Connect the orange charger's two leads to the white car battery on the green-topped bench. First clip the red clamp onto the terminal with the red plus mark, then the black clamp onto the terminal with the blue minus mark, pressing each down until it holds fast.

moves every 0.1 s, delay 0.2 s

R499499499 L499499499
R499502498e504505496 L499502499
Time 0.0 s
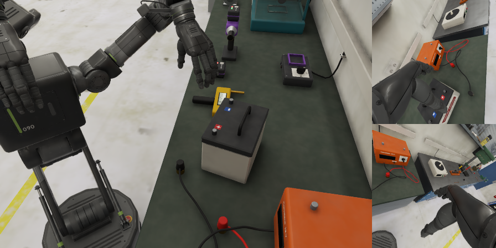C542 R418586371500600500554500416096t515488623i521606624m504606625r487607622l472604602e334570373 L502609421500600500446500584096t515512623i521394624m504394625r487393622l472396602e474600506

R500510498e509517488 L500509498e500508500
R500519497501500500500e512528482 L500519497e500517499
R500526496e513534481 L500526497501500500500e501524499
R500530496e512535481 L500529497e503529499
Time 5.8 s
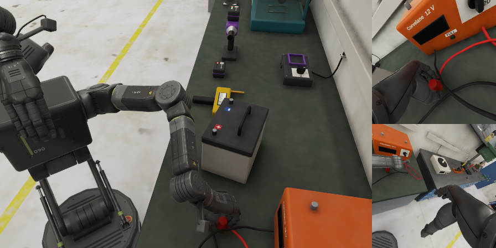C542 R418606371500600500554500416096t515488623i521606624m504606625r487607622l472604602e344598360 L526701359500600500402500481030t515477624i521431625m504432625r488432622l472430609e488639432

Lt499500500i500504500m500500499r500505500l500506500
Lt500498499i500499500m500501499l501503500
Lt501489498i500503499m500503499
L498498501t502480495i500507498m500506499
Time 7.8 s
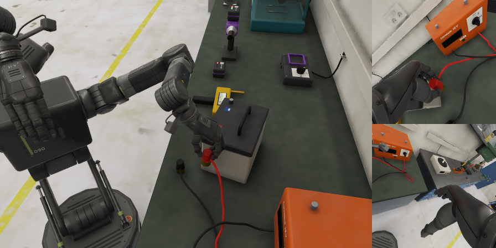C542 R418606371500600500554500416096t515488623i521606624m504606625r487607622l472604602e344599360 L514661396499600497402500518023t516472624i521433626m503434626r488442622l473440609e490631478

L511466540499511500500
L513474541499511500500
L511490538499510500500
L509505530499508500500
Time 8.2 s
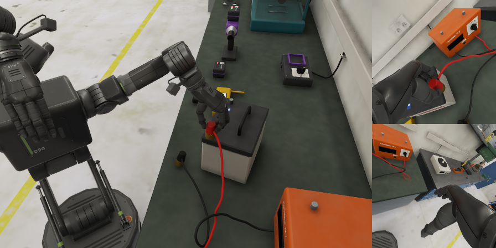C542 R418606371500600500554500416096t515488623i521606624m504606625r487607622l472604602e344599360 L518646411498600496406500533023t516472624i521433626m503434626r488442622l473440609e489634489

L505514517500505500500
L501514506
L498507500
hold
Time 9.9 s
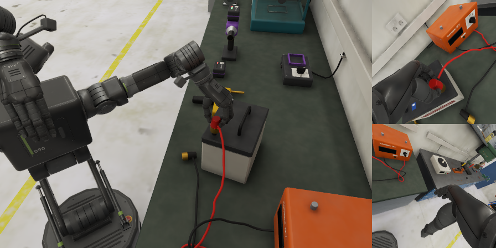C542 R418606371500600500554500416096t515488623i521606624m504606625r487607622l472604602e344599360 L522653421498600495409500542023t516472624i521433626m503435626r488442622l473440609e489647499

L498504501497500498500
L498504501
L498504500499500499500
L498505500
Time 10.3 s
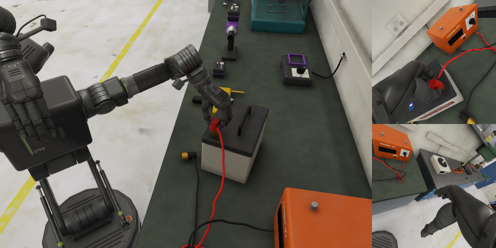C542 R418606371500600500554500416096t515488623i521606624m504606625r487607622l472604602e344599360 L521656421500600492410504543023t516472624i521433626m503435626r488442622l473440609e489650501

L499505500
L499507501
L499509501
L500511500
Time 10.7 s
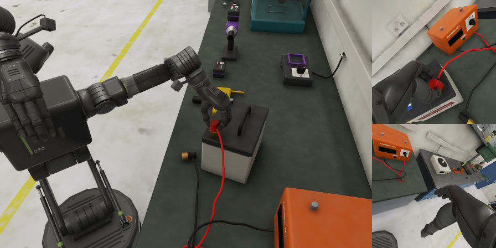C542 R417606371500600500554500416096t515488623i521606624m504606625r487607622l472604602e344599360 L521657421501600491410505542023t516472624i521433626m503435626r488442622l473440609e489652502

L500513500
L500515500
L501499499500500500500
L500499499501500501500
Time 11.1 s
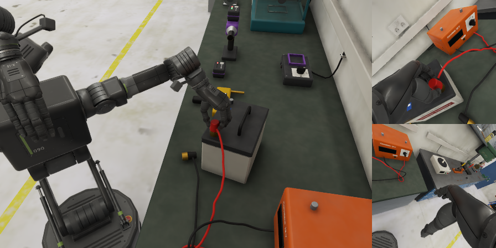C542 R417606371500600500554500416096t515488623i521606624m504606625r487607622l472604602e345598360 L521658421502599490410506542022t516471624i521433626m503434626r488442622l473440609e489653502

hold
hold
hold
hold
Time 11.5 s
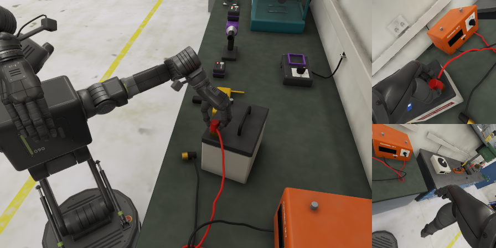C542 R418606371500600500554500416096t515488623i521606624m504606625r487607622l472604602e345599360 L521657421502600490410506543023t516472624i521434626m503435626r488442622l473440609e489653502

L499499500501500501500
L499497500
hold
hold
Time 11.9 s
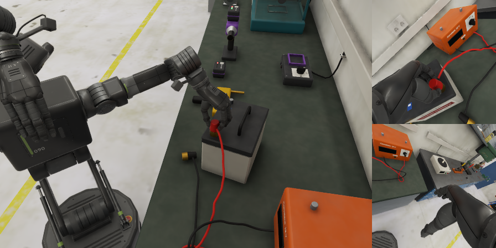C542 R418606371500600500554500416096t515488623i521606624m504606625r487607622l472604602e344599360 L521657421501600491410505543023t516472624i521433626m503435626r488442622l473440609e489652502

hold
L499498501t501478493i500513496m501508497r500498500l500499500
L499499501t500492498i500503499m501500499r500491501l499491501
Lt499507500i500492500m501492499r500485500l500486501
L499499500t499513500i499489499r500482500l500483500
Lt499514500i499488499m500489499l500487499
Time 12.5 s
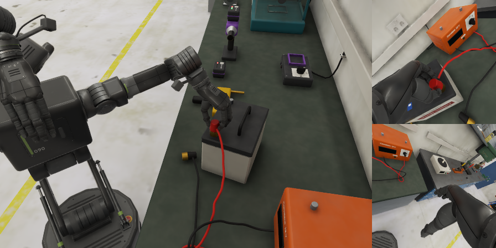C542 R418606371500600500554500416096t515488623i521606624m504606625r487607622l472604602e344599360 L521657421501600491410504543024t516472624i521433626m504433626r488437622l472435610e489652502

L499498500t499509500i500494500m500492500l500493499
L499494500t500502500m500495500
L498487499i500501500
L495476495501500500500i500501500
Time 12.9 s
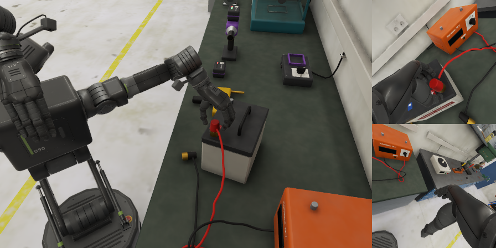C542 R418606371500600500554500416096t515488623i521606624m504606625r487607622l472604602e344599360 L521657422501600491410504543049t515486624i521421625m504422625r488421622l472420609e489652502

L489468489502499501500
L479471476503497502500
L469483465505495504500
L464495458508493506500e496457462
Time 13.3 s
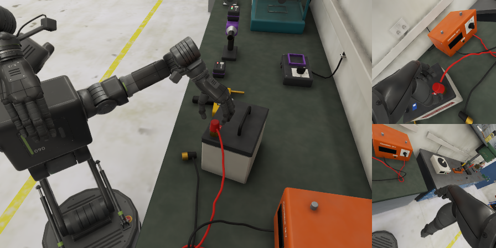C542 R418606371500600500554500416096t515488623i521606624m504606625r487607622l472604602e344599360 L519647419500600493409503542048t515485624i521422625m504421625r488421622l472420609e488644499

L463502456509492507500e495461456
L465510457508492508500
L467518460508492508500
L477533473508492508500
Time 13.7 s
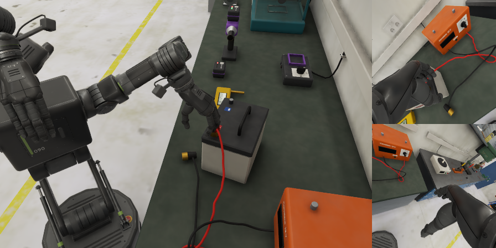C542 R418606371500600500554500416096t515488623i521606624m504606625r487607622l472604602e344599360 L505646402491600503406491532048t515485624i521422625m504421625r488421622l472420609e487627484

L489546487508492507500
L500554500508492508500e510515489
L506555506509491508500e511519492
L511554509509491508500e511520493
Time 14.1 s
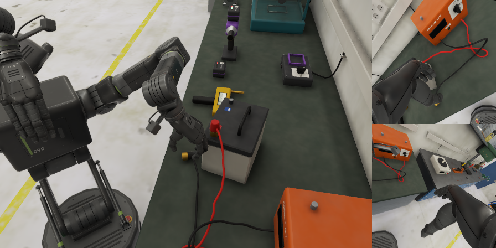C542 R418606371500600500554500416096t515488623i521606624m504606625r487607622l472604602e345598360 L497661393480597513405478520048t515485624i521422625m504421625r488421622l472420609e486621470

L513553508508492507500
L514547507507493506500
L514539507507494505500
L511527505505496504500
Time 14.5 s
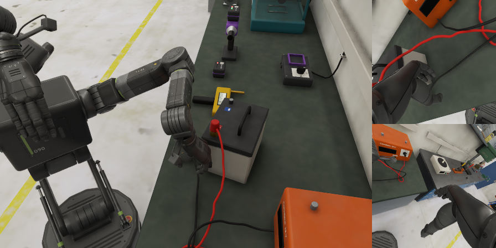C542 R418606371500600500554500416096t515488623i521606624m504606625r487607622l472604602e344598360 L502683396467592521406465505048t515485624i521422625m504421625r488421622l472420609e490628467

L507516504502498502500
L502507502
hold
hold
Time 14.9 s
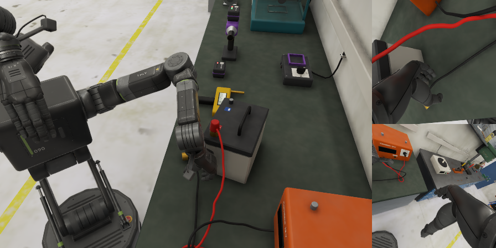C542 R418606371500600500554500416096t515488623i521606624m504606625r487607622l472604602e344598360 L506694398461589524408460498048t515485624i521422625m504421625r488421622l472420609e492633464

L499498500
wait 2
L501502500500499501500t500497500i500503500m500502500r500503500l500503500
L503506500t500495500i500505500m500504500r500505500l500505500
L504512500500499503500i500505500m500504500r500505500l500505500
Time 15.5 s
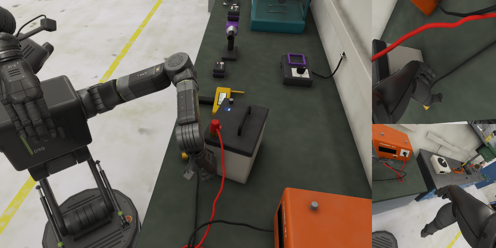C542 R418606371500600500554500416096t515488623i521606624m504606625r487607622l472604602e344598360 L506694398461589524408460498048t515485624i521422625m504421625r488421622l472420609e492633465

L504515500500499504500t500496500i500505500m500504500r500506500l500505500
L503517501499499505500t500496500i500505500m500504500r500506500l500505500
L501514501499499504500t500496500i500505500m500504500r500506500l500505500
L499510501t500496500i500505500m500504500r500506500l500505500
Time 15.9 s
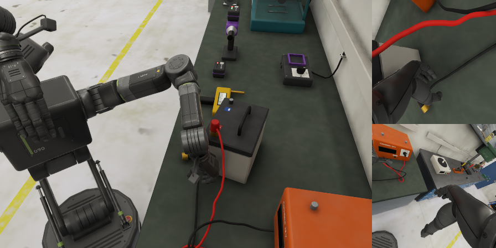C542 R418606371500600500554500416096t515488623i521606624m504606625r487607622l472604602e344598360 L508699398457587523410457497038t515480624i521427625m504426625r488427622l472425609e493635464

L498505500500499501500t500496500i500505500m500504500r500506500l500505500
L498502500t500496500i500505500m500504500r500506500l500505500
Lt499496500i500505500m500504500r500506500l501506500
Lt499496500i500505500m500504500r500506500l501506500
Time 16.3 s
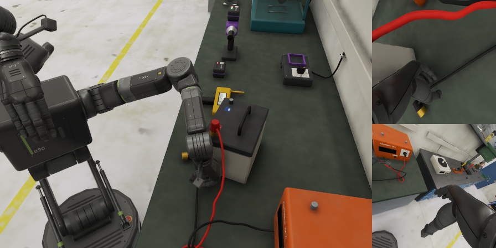C542 R418606371500600500554500416096t515488623i521606624m504606625r487607622l472604602e344598360 L508703398453586522412453496028t516475624i521434625m504431625r488435622l472432609e494637464

Lt500495500i500505500m500504500r500506500l500506500
Lt500495500i500505500m500504500r500506500l500505500
Lt500495500i500506500m500504500r500506499l500505500
Lt500495500i500506500m500504500r500506499l500506500
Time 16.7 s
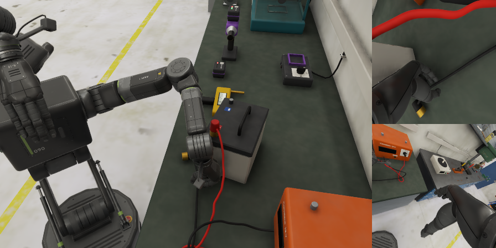C542 R418606371500600500554500416096t515488623i521606624m504606625r487607622l472604602e344598360 L508704398453585522412453496017t515470624i521440626m504436625r488442622l473439609e494637463

Lt500495500i500506500m500504500r500506500l500505500
Lt500495500i500506499m500504500r500505500l500506500
Lt500493499i500507498m500504500l500505500
Lt500496499i500507498m500504500r500503499
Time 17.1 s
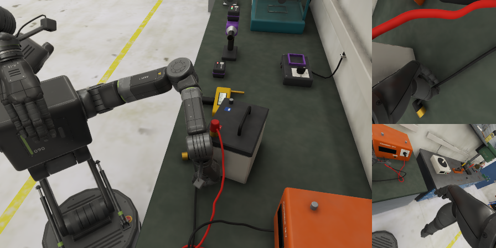C542 R418606371500600500554500416096t515488623i521606624m504606625r487607622l472604602e344598360 L508704398453586522412453496008t515467625i521446626m504441625r487449622l472446609e494637463

Li500504499m500504500
L498498500499501499500i499503499m500504500
L497497500498502497500m500504500
L495496501497504492500m500505500e500500509
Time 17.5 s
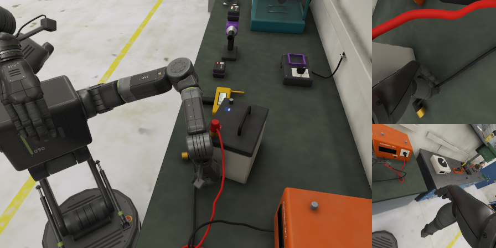C542 R418606371500600500554500416096t515488623i521606624m504606625r487607622l472604602e344598360 L508704398453586522412453496006t515467626i522448626m504446625r487451623l472451609e494637463

L493494501496505487500m500505500e500500511
L491491500496506484500t500494499i500503499m500503500
L489489499496507483500t501487497i500506498m500501499
L486488499495507482500t501481495i499510497m500503498
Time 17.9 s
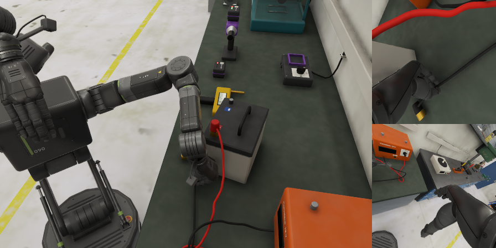C542 R418606371500600500554500416096t515488623i521606624m504606625r487607622l472604602e344599360 L507703398463591521408462502005t515468626i521447626m504450626r487452622l472451609e494637466

L484487498495507482500t502477493i499512496m500504497
L483485497496506482500m500505497
L481484495496506482500t502478492m500506497
L480487491496507482500t502477492i499511496
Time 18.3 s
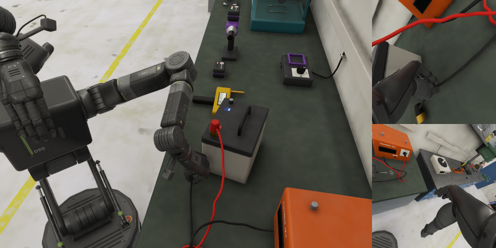C542 R418606371500600500554500416096t515488623i521606624m504606625r487607622l472604602e344598360 L504699397489598517402486513003t515466626i521449626m504449626r487453622l472451609e493634470

L481492487496507483500
L484498483496507483500
L487504480495507482500
L490508479495507482500e495499465
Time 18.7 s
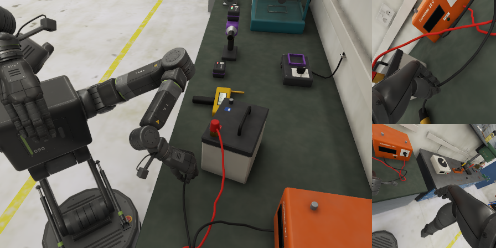C542 R418606371500600500554500416096t515488623i521606624m504606625r487607622l472604602e344598360 L498694393515598512403512522003t515467626i522449626m503449626r487453622l472451609e491629465

L492509478495507482500e495501464
L493508478496507482500e493502462
L493507479496507482500e491504461
L493506480495507482500
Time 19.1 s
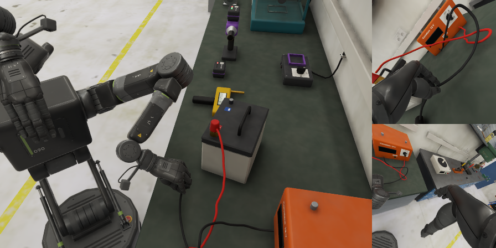C542 R418606371500600500554500416096t515488623i521606624m504606625r487607622l472604602e345598360 L495697384540592504412537529002t515467626i522449626m503449626r487453622l472451609e489627451

L493505482495507482500e494513467
L493504484495507483500e501524475
L494503487496506484500e506534482
Re501500500 L494502490496505486500e507532488
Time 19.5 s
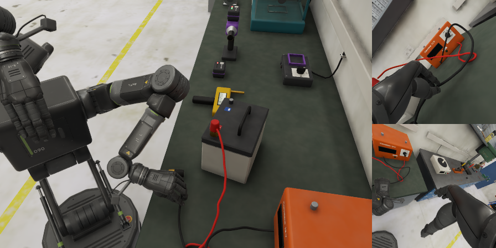C542 R418606371500600500554500416096t515488623i521606624m504606625r487607622l472604602e345598360 L493699376561579494427559535002t515467626i522449626m503449626r487453622l472451609e485630436

L495501493497503491500e505524493
L496499494498502495500e503513497
L498498496e501508498
L498498498
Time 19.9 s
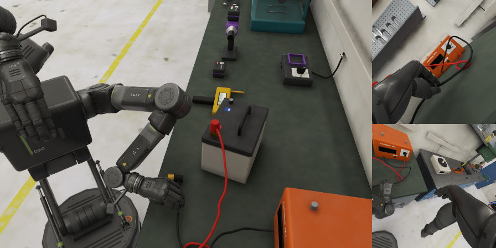C542 R418606371500600500554500416096t515488623i521606624m504606625r487607622l472604602e345599360 L492700371574566486442573536002t515467626i522449626m503450625r487453622l472451609e488641431

hold
hold
hold
hold
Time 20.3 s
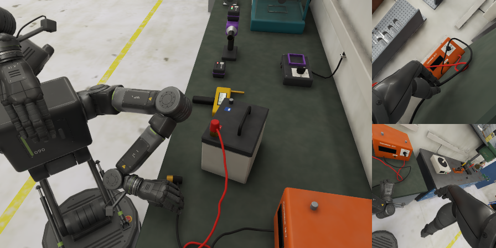C542 R418606371500600500554500416096t515488623i521606624m504606625r487607622l472604602e345599361 L492700369575564485444574536002t515467626i522449626m503450625r487453622l472451609e488643430

L499499500
hold
hold
hold
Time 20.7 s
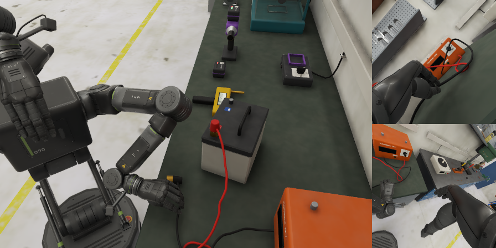C542 R418606371500600500554500416096t515488623i521606624m504606625r487607622l472604602e345599361 L492700370575564485444574536002t515467626i522449626m503450625r487453622l472451609e488643430

L499498500501501502500t501481493i499507497m501502498r500497501l499497501
L499498500502501504500t500497498i500492501m500488501r499485502l497487502
L500497500503501508500t500515499i500474501m500472502r499469502l498472501
L500497501504501512500t500521499i500470501m500470501r500472500l500473500
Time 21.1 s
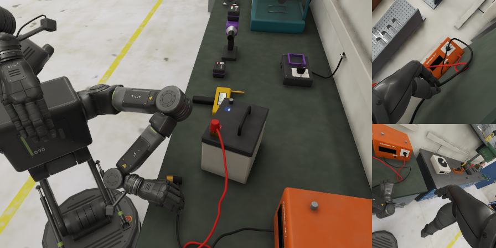C542 R418606371500600500554500416096t515488623i521606624m504606625r487607622l472604602e345599361 L492700369574566485443573537003t515468626i522450625m504449625r487451622l471449610e488643431

L501495500505501515500t500521499i499477498m501481499r502484499l502482499
L501495500506501517500t500511499i499488498m501492498r501492498l502490498
L502494500507502518500i500495499m500498499r501495499l502494498
L502493501507503519500r500496499
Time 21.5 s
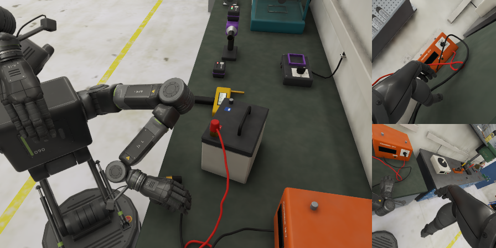C542 R418606371500600500554500416096t515488623i521606624m504606625r487607622l472604602e345599361 L492700370561578488432560542052t515487624i521421626m504419626r487422623l471420611e490641437

L502489503507506518500
L501485505506510515500
L500480507504514512500
L499478509503517510500
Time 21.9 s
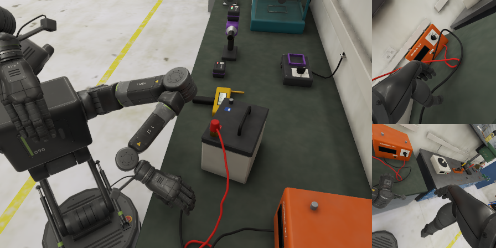C542 R418606371500600500554500416096t515488623i521606624m504606625r487607622l472604602e345599361 L493698370539592494422536551056t515489624i521418626m504418625r488417622l472415609e493638449

L499477511502519508500
L499479512501519506500
L499485515501519505500
L498491519501520505500
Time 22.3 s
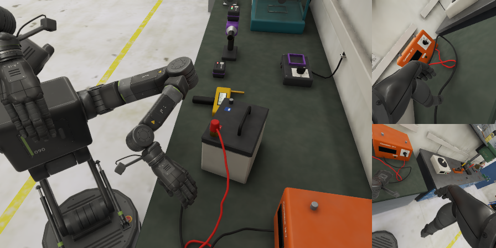C542 R418606371500600500554500416096t515488623i521606624m504606625r487607622l472604602e345599360 L492689374524596490433524570056t515489624i521418626m504418625r488417622l472415609e494638466

L498499524501520504500
L498504528501520503500
L498507530501520503500
L497507530500520502500
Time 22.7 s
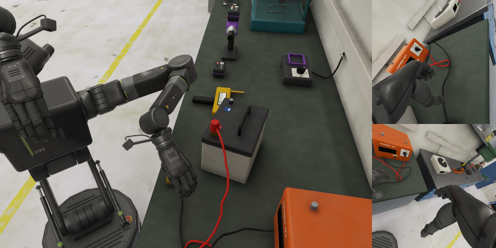C542 R418606371500600500554500416096t515488623i521606624m504606625r487607622l472604602e345599360 L491687382515598486453520586056t515489624i521418626m504418625r488417622l472415609e494645484

L497508530500520502500
L497509530500520502500
L498508527501518502500e487525527
L498507522501515502500e489518520
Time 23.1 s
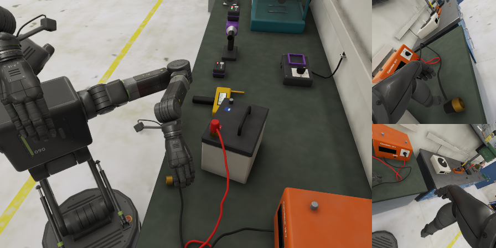C542 R418606371500600500554500416096t515488623i521606624m504606625r487607622l472604602e345599360 L490691394507598483478519596056t515489624i521418626m504418625r488417622l472415609e490659501

L499504515501511501500e492511513
L498503510501508501500e496508508
L499500504
hold
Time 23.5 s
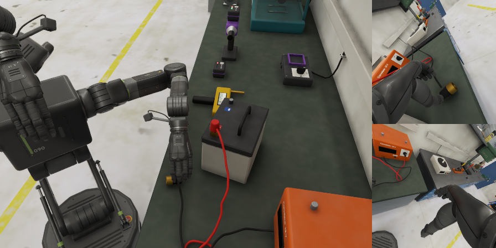C542 R418606371500600500554500416096t515488623i521606624m504606625r487607622l472604602e344598360 L489694402501598482496518598056t515489624i521418626m504418625r488417622l472415609e485668509

hold
hold
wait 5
L500502500499498504500t500495500i500505500m500504500r500505500l500504500
L500506500499495509500t500494500i500502500m500501500
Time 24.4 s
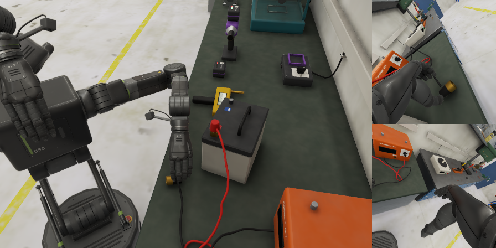C542 R418606371500600500554500416096t515488623i521606624m504606625r487607622l472604602e344599360 L489694403500599483498517599056t515489624i521418626m504418625r488417622l472415609e485668510

L501511501499492513500t500497500m500502500r500502500
L501514501499492514500t500498500i500502500r500501500
L500516501499494512500t500493499i500505499m500503499
L499516501500496507500t500499500i500501500m500501500
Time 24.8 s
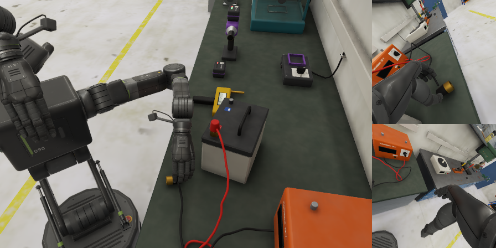C542 R418606371500600500554500416096t515488623i521606624m504606625r487607622l472604602e344599360 L489697403489598481489518598050t515485624i521420626m504420625r488421622l472419609e484669511

L499514501500498503500i499500500m500501500
L499512500t500503501i500499501
L499510500i500500499
L499507500i500500499
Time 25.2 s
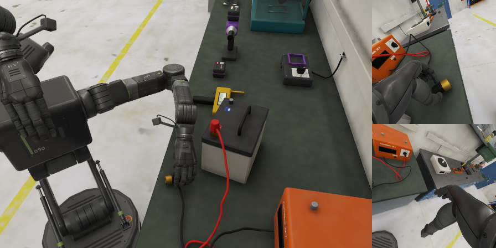C542 R418606371500600500554500416096t515488623i521606624m504606625r487607622l472604602e344599360 L489703403481596479482517597046t515483624i521422625m504422625r488421622l472419609e483671512

hold
L499501499i500500501
Lm500501501
hold
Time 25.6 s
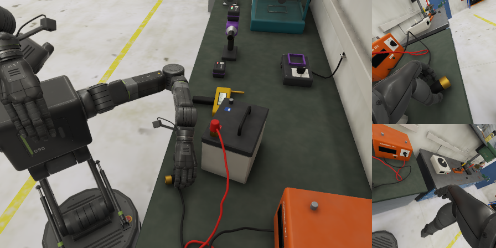C542 R418606371500600500554500416096t515488623i521606624m504606625r487607622l472604602e344599360 L489706403481596479482517597047t515484625i521422625m504422625r488421622l472419609e482672513

hold
hold
L498499501t500495500i500506500m500506500r500505500l500506500
L498499502
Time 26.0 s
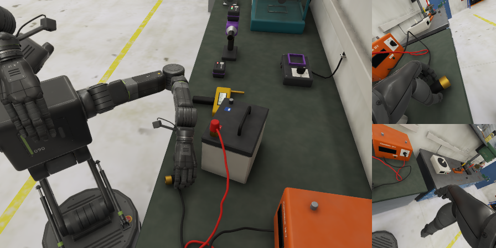C542 R418606371500600500554500416096t515488623i521606624m504606625r487607622l472604602e344599360 L489706403481596479482517597046t515484625i521423626m504422626r488421622l472419609e482672513

L497499502t500495500i500506500m500506500r500505500l500506500
L497499502t500500499i500507500m500507499r500505500l500506500
Li500507499m500507499r500505500l500506500
Li500508499m500506499r500505500l500505500
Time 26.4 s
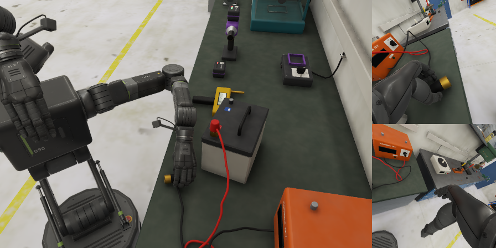C542 R418606371500600500554500416096t515488623i521606624m504606625r487607622l472604602e344599360 L488706404481596479482517597038t515481625i521428626m504428626r488427622l472426609e482672513

Lt500499500i500508499m500505500r500505500l500505500
Lm500505500r500505500l500505500
Lt500498500i500506499m500505500r500505500l501505500
Li500506500m500505500r500505500l501505500
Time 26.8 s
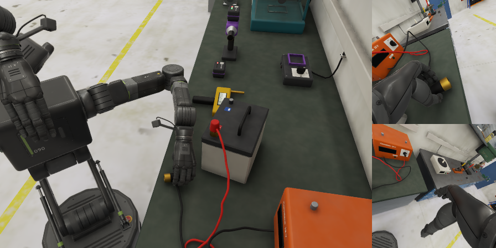C542 R418606371500600500554500416096t515488623i521606624m504606625r487607622l472604602e344599360 L488706404481596479482517597036t515485624i521434626m504435625r488433622l472433609e482673514

Lm500506500r500505500l500505500
Li500506500m500506500r500505500l500504500
L499497499i500508499m500506499r500505500l500504500
L499494499i499508499m500506499r500505500l500504500
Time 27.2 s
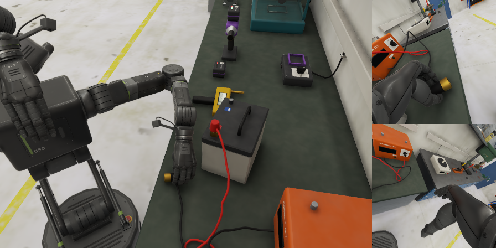C542 R418606371500600500554500416096t515488623i521606624m504606625r487607622l472604602e344599360 L488706404481596479482517597031t515486624i521439626m504440626r488440622l472439609e482673514

L500488499i499509499m500506500r500505500l500504500
L500483499i499509499m500505500r500505500l500505500
L500480498i500509498m500506499r500505500l500505500
L500481498t501488500i500507498m501503499r500506500l500506500
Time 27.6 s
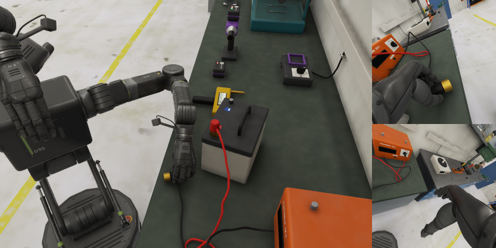C542 R418606371500600500554500416096t515488623i521606624m504606625r487607622l472604602e344599360 L489703404481596479482517597028t514488624i521444627m504446626r488446622l472444609e482672513

L500484498t502478497i499511496m501505497
L499490499t503468494i498515494m501508496
L499495499t503465492i498518492m501510495
hold
